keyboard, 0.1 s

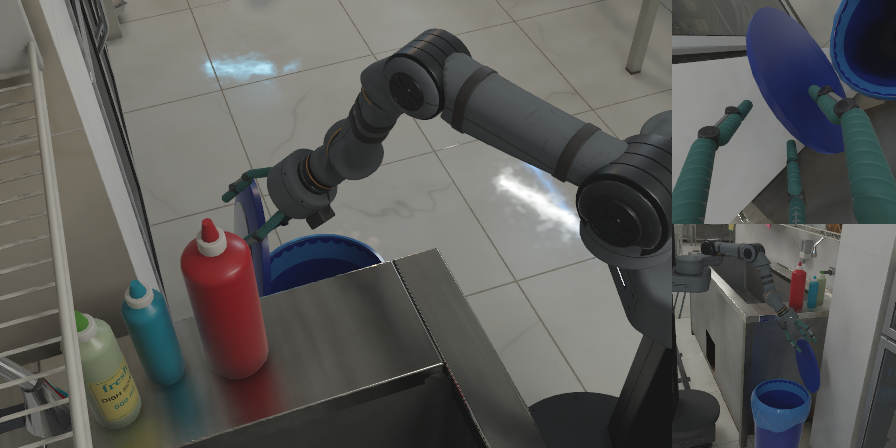R -206 1022 968, -66 73 20, 74 56 38, 94. Base. Camera 1845, -3 73 68, 100 5 0

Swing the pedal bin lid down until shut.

> f1
